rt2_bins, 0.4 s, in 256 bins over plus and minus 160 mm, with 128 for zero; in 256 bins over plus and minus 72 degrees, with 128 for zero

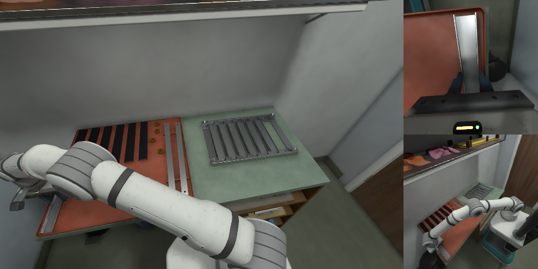R 399 631 838, 0 0 -100, -1 100 0, 37. Base. Camera 2 135 1519, 67 -13 -73, -19 -98 0

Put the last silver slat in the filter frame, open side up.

0 130 119 156 128 128 128 192 128 128 128
